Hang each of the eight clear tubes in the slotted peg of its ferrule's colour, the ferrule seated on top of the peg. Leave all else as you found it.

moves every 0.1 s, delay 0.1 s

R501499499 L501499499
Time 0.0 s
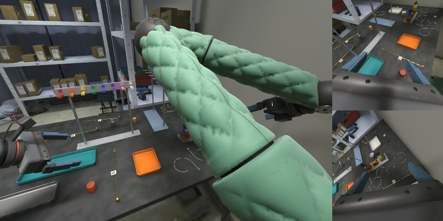C530 R593576375471566569595528512110e493506365 L423588336545558568567529432110e327620218

L501498499
R502496499e494500499 L501495500e501498501
R502492500e494496499 L501491500e501494501
R502487500e494491499 L501487499e501489501
R501485499e494489499 L502484499e501487501
R501480499e494484499 L501479499e501482501
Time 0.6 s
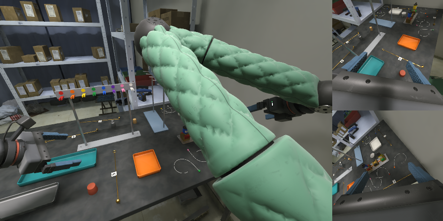C530 R593576375472566569595528512110e493506365 L423588336545558568567529432110e327620218

R501477499e494482498 L501476500e501479501
R502474499e493480497 L501473499e501478502
R502472499e492479496 L502471499e500477505
R501473500e493480496 L501472500e500478504
R501477500e493482498 L501477500e501480502
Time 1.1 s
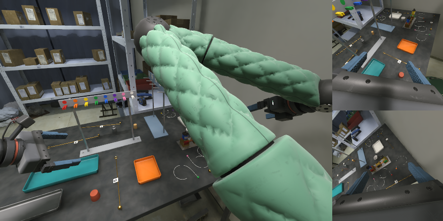C530 R593575374472566569595528512110e493505364 L423587336545558568567529432110e327619219

R501480499e494484499 L501479500e501481500
R502478499e494483499 L502477499e501480501
R502477499e494482498 L502476499e501480502
R502479499e493483498 L502478499e501481501
R501479500e493483498 L501478500e501481501
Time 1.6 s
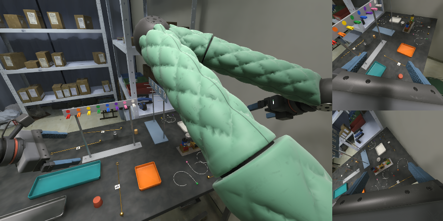C530 R593574374472566569595528512110e493505364 L423586336545558568567529432110e327619219

R501478500e493483498 L501477500e501481501
R501477500e493482498 L501476500e501480501
R502477499e494482498 L501476499e501480501
R502477499e494482498 L501476499e501480501
R502478499e493482498 L502477499e501480501
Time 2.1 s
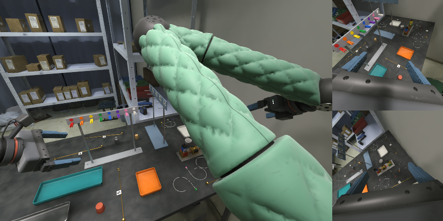C530 R593574374472566569595528512110e493505364 L423586336545558568567529432110e327619219

R501479499e493483498 L502478499e501480501
R501479499e493483498 L501478500e501481501
R502478499e493483499 L501478500e501481501
R502477499e493482498 L502477499e501480502
R502478499e493483498 L502477499e501480502
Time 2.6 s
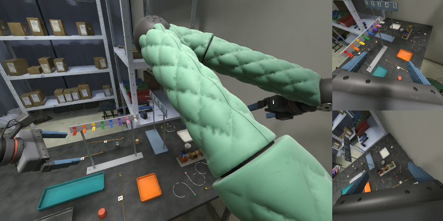C530 R593574374472566569595528512110e493505364 L423586336545558568567529432110e327619219

R502478499e493483498 L501477499e501481501
R502479499e493484499 L501478500e502481501
R501478500e493483498 L502478499e501480501
R501477500e492482498 L502476499e501479502
R502477499e492481498 L501476499e501479502
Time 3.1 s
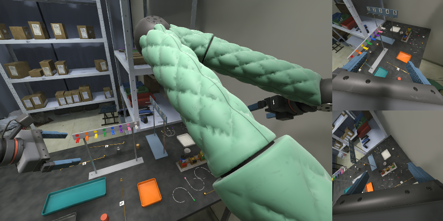C530 R593574374472566569595528512110e493505364 L423587336545558568567529432110e327619219

R502478499e493482498 L501477500e501480502
R502478499e493482498 L502477500e501480502
R502477499e492482498 L502476499e501480502
R502479499e492484498 L502478499e501481501
R501478499e492483498 L501478499e501481501
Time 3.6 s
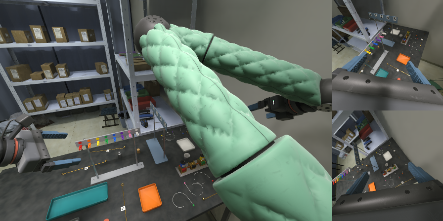C530 R593574374472566569595528512110e493505364 L423586336545558568567529432110e327619219

R501478499e492483498 L501478499e501481501
R502478499e492483498 L501477499e501481502
R502479499e493484498 L502477500e501481502
R502480499e493484499 L502479500e502481501
R502482500e493484500 L502482499e502481498
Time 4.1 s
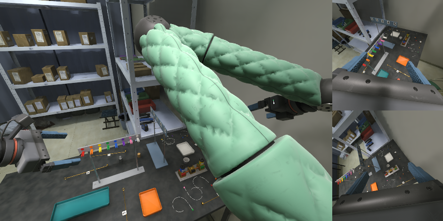C530 R593574374472566569595528512110e493505364 L423586336545558568567529432110e327619219

R502486500e493488500 L502486499e502486498
R502490499e493494498 L502490499e501492501
Re492499497 L501493499e501497503
R502497499 Le501499503
L501497500
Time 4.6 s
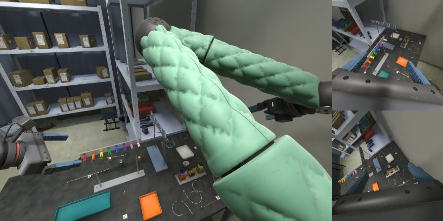C530 R593576374472566569595528512110e494506365 L423588336545558568567529432110e327620218

hold
hold
hold
R509488490499493493460e497484491
R515477480497486485460e501467482
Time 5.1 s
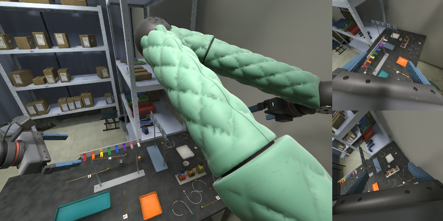C530 R593576374472567569595527513110e494506365 L423588336545558568567529432110e328620218

R519467463491480478460e495474482 L502498498
R519465448483479476460e484497489
R517465433472484478460
R515466425464493481460
R517463427461504480464
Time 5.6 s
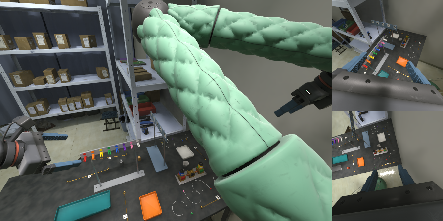C530 R602560350483591538592501538045e493496360 L423588336545558568567529432110e327620218

R521459433463513476500
R521459446467518471500
R519461458471518468500e478591521
R514467472474516466500e480605519
R508474485478513467500
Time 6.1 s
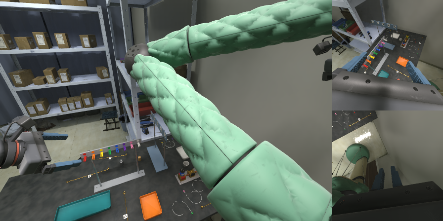C530 R611540321530593481594474520020e484523366 L424588336545558568567529432110e328620218

R504479494480510468500
R502483501481507469500
R500486507482505470500
R499490512482503471500e500614485
R498494516482501473500e506612479
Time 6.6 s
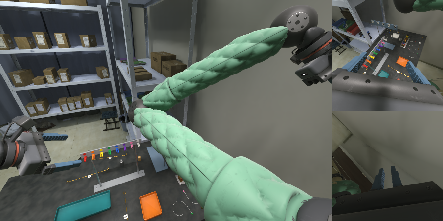C530 R611531320567554449571434524020e480571369 L424588336545558568567529432110e328620217

R497497519482500474500
R496500522482498475500
R495503523482496476500
R494505525481495476500
R494508525481495477500e526592448
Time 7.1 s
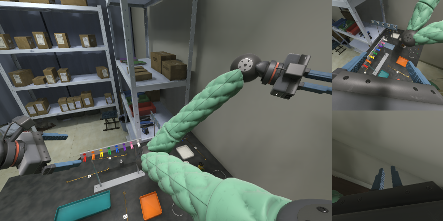C530 R608531331582502443536421549020e485621356 L424588336545558568567529432110e328620217

R494512527480494478500e530586443
R493514529479493479500e533580439
R492517531478492480500e535573435
R492521531477492481500e538567431
R491524532476492481500e540560427
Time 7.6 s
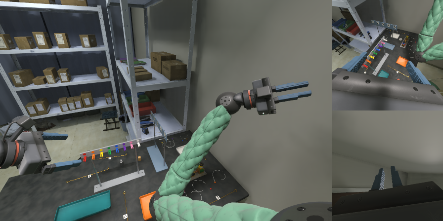C530 R603537346579452461500437578020e500662329 L424588336545558568567529432110e328620218

R490526530476492482500e541550428
R489530531475491483500e543545426
R489533531474491483500e539536427
R487538531472491482500e531527426
R485542530471492482500e530521427
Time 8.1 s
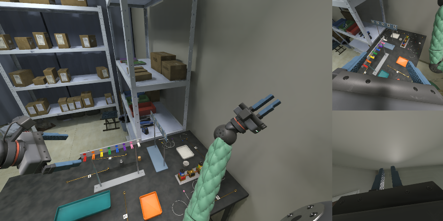C530 R596553363561421501474480594020e520687292 L423588336545558568567529432110e328620218

R482547531469493482500e536518426
R480551529468494481500e544514427
R479555527467494480500e552509428
R477559524467495478500e555503431
R474565523465496475500
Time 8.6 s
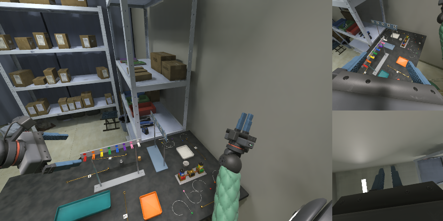C530 R585578377531420552467542585020e539696254 L423588337545558568567529432110e328620219

R471570519464497472500
R470573514465497469500
R468575510466497466500
R468575506468496464500
R468574501472495463500
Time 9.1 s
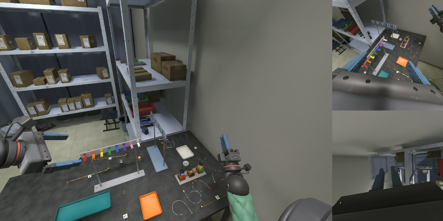C530 R569615385494458591501591542020e575690222 L423588337545558568567529432110e327621219

R468575497474493460500
R468573493477491460500
R468574490479488458500e589462518
R469573487482486457500
R470570486485483458500
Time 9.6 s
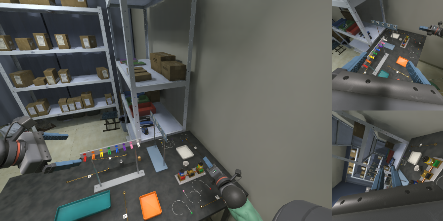C530 R553654382471512595561578509020e617673217 L423588337545558568567529432110e327621219

R472568485487481459500e575460559
R474564484489480462500
R476558484491479465500
R479554484492479467500e542468578
R483547485494480471500e529474572
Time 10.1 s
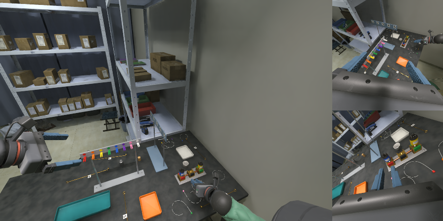C530 R539687374464551578593526526020e650655242 L423588337545558568567529432110e327621219

R486539487495483477500e517481562
R489526490496487484500e510485548
R501498499500500500500 B500500500
hold
hold
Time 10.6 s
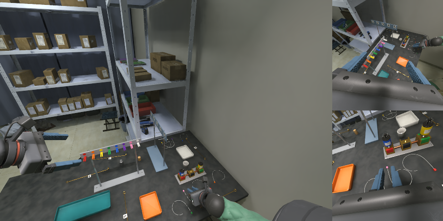C530 R536698371466563570592507539020e658648260 L423588337545558568567529432110e327621219

hold
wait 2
Re493508495
Re486516484
Re480522476
Re479522476
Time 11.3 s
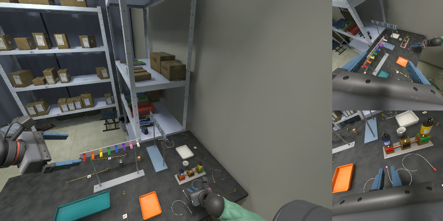C530 R536698371466563570592507539020e655650257 L423588337545558568567529432110e327620219

Re477521476
Re476521477
Re474521477
Re474521478
Re474519479
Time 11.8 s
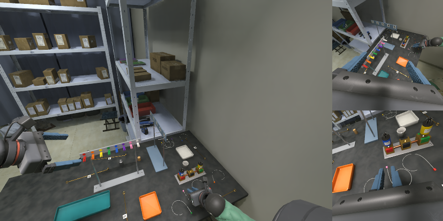C530 R536698371466563570592507539020e644660244 L423588337545558568567529432110e327621219

hold
hold
hold
hold
R496506504500499499500e503501517
R492513509499497497500e509498533
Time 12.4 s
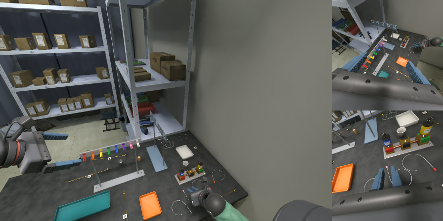C530 R536698371466562570592507539020e638665238 L423588337545558568567529432110e327621219

R489519513499496496500e506500539
R488521514499496495500e499504535
R488521514498496496500e496506532
R489519513498496496500e500501536
R492515510e504497533
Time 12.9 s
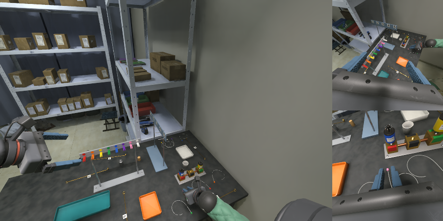C530 R530708377466566567590502544020e639665252 L423588337545558568567529432110e327620219

R495510506500498499500e504496526
R496508504
R497506504
R498504502
hold
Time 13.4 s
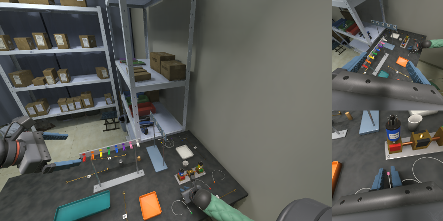C530 R527714381465567565588500547020e640665262 L423588337545558568567529432110e327620219

hold
R500498499500500500487
hold
hold
hold
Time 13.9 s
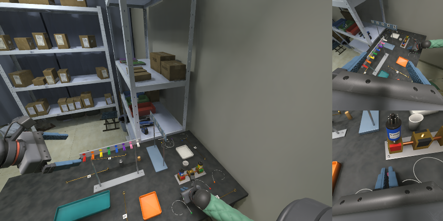C530 R527715381465567565588500547007e640665262 L423588337545558568567529432110e327620219

R501497499
R501490499
R501481497
R503472493e508493504
R506467490e511490502
R506466488e512489501
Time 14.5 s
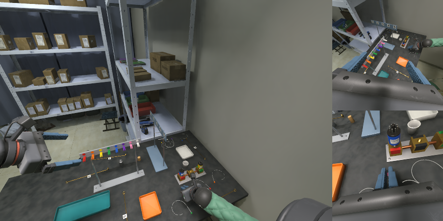C530 R527708380465567565588500547007e643662263 L423588337545558568567529432110e327620219

R505471489e510490502
R503483492e505495502
R501492497e500499503
R500498500e498502504
Re498502504
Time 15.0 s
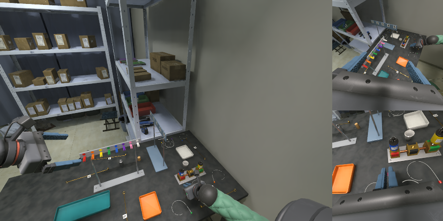C530 R529697376465568565588500547007e647658262 L423588337545558568567529432110e327620219

hold
hold
R501498498
R501497498
hold
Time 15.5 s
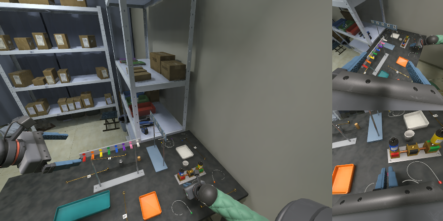C530 R530697376465567565588500547007e648658262 L423588337545558568567529432110e327620219

hold
hold
R488497496499501502500
R475494493499503506500e475522496
R458489491498505509500e458536491
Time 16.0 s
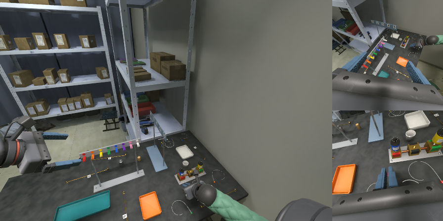C530 R526696376465567565589502546007e647659262 L423588337545558568567529432110e326620219

R446484490498506511500e445543492
R437475496499506511500e436546503
R435469502499506509500e430544513
R438462511500505505500e428538528
R444457518502503501500e430530539
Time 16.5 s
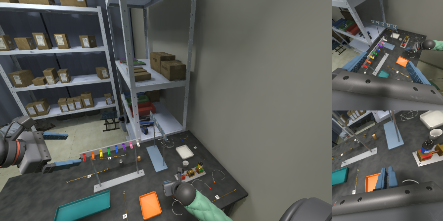C530 R498685375461563567591519536007e620679261 L423588337545558568567529432110e327621219

R450454524504502498500e435522548
R453451527506501498500e438515552
R454447526512500501500e446509545
R456446523519498505500e457506531
R462448514529497511500e476505505
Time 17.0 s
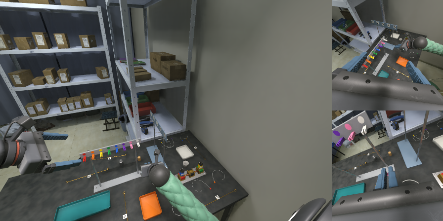C530 R472661387462553576592513536007e589689281 L423588336545558568567529432110e328620218

R472455505536496516500e492505481
R482465496536495517500e498506468
R489472494534495516500
R492479495530496515500
R492485499524498512500
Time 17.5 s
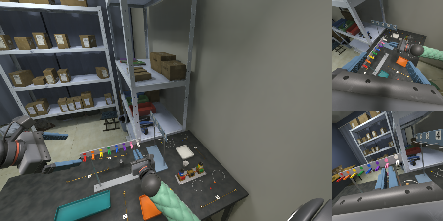C530 R460641389451494587586512549007e581693273 L423588336545558568567529432110e327620219

R492489503519499509500e436508451
R493494505514499506500e443504466
R495498508
R498500507
R501499505501500501500
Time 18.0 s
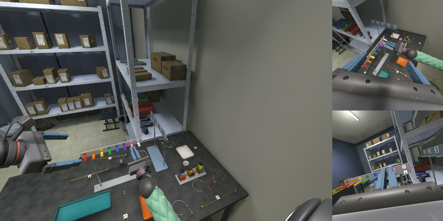C530 R456637391451468581584509554007e559696254 L424588337545558568567529432110e328620219

R502499502
hold
hold
R501499499
hold
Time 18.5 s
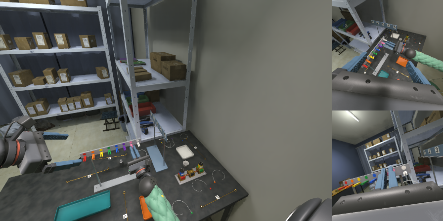C530 R455637392452467581584509554007e555696253 L423588337545558568567529432110e328620219

hold
hold
R503499500
hold
hold
hold
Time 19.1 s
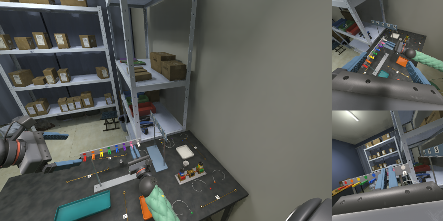C530 R456638392452467581584509554007e555696253 L423588337545558568567529432110e328620219

R500500506
R498501512499501500500
R498501514
R498500512
R498499510
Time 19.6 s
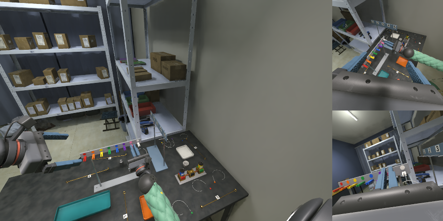C530 R454639397452468582584509553007e554696256 L423588337545558568567529432110e328620219

R498499508
R499501507
R499502505
R500502502
R501502500500500500512
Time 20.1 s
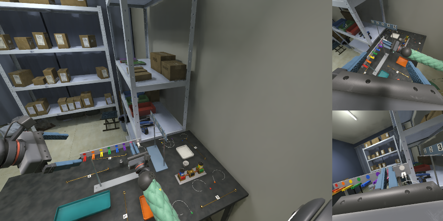C530 R453639400452468582584509553007e552696260 L423588337545558568567529432110e328620219

hold
R502500500
hold
hold
hold
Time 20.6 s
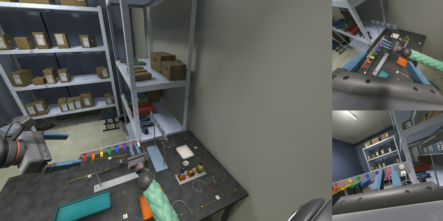C530 R453640401452468582584509553019e551696259 L424588337545558568567529432110e328620219

hold
hold
R507497491
R512496481500500501500
R517496472498500503500
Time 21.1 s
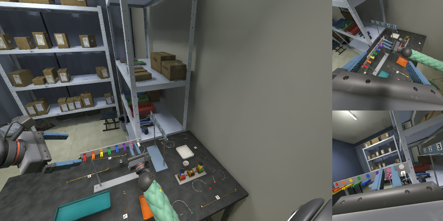C530 R454640398452468582584509553019e552696258 L424588336545558568567529432110e328620219

R519499468495498506500
R524506470485494514500
R528512475474491524500
R529516481468490529500
R528518482466491532500
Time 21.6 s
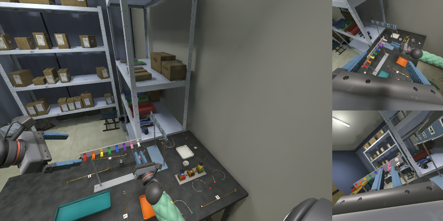C530 R465643385452478585573544553019e569695249 L424588337545558568567529432110e328620220

R526518483466493531500e523494483
R526517482465496532500e515494478
R527517482465498532500e509495474
R527517482466500532500e503495471
R527518482465503533500
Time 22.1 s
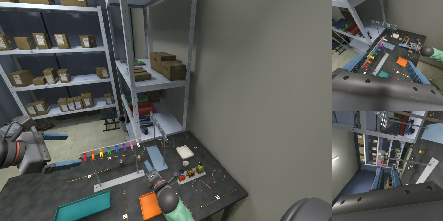C530 R478653376449503586528595513019e582692239 L423588337545558568567529432110e328620219

R527517483466505532500
R527518483466507532500
R526518483467508532500e472494461
R525518483468510532500e463494460
R525518483468512532500e478493470
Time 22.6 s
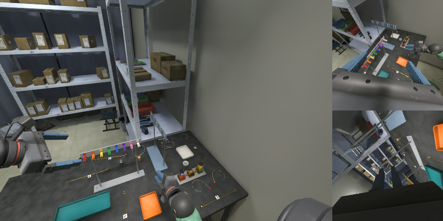C530 R491662367449525583471585456019e576689219 L423588337545558568567529432110e327621219

R525517484468514532500e493493479
R525518485469516532500e505493486
R524518485470517532500e511494489
R523518484470518532500e509494487
R522517485471520531500e507493488
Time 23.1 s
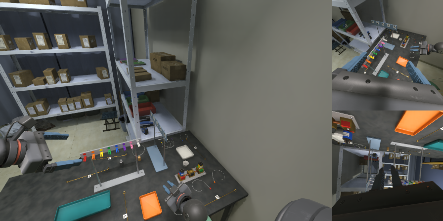C530 R503671360451541577423522440019e575684206 L423588337545558568567529432110e328621220

R522518485471521531500e503493486
R521516486473522531500e506493488
R521516486473523531500e503493487
R521515487473524531500e506493489
R522515487473525531500e502493488
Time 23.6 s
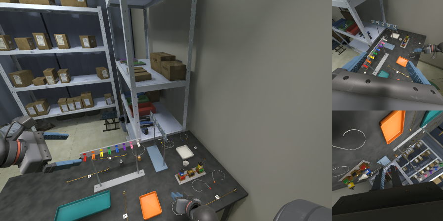C530 R513680352454553571414452480019e579680198 L423588337545558568567529432110e328621220

R522513488475525530500e498494487
R522513487475526530500e499493487
R520512488476527529500e502493489
R521512488476528530500e500493489
R521512489476528529500e499494489
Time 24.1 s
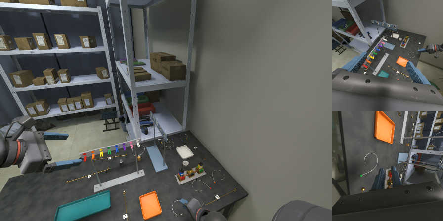C530 R524687346456560567456421542019e580675190 L423588337545558568567529432110e327621220

R521511490477528529500e502494491
R521510490477529529500e502493490
R521510490478530529500e498494489
R520509490478530528500e494495490
R521509490478530528500e503494492
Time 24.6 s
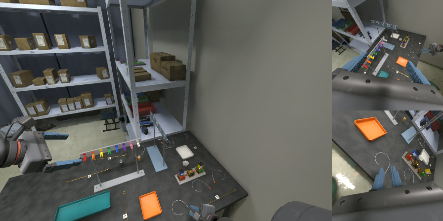C530 R534693341457564564526441576019e581671184 L423588337545558568567529432110e327621220

R520510491479531528500e504493493
R519511493480529526500e499496494
R515512495483525522500e491499496
R510511498487519516500e493502500
R505511501492513511500e499503504
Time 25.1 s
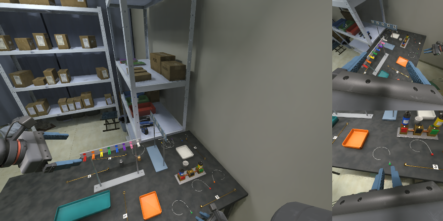C530 R542699338459567562578490562019e581668180 L423588338545558568567529432110e327621220

R501509503496507506500e504503506
R500505503
R501502501
R501501500
hold
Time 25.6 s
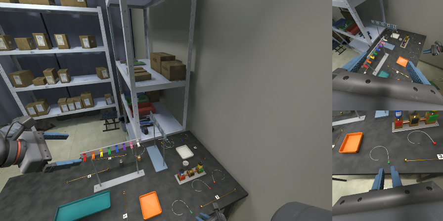C530 R542702339459568561583500555019e582668181 L423588338545558568567529432110e327621220

hold
hold
R497506507499501500500
R493513515499503500500e496513517
R490518521500504500500e500515523
R490519521500504500500e504513523
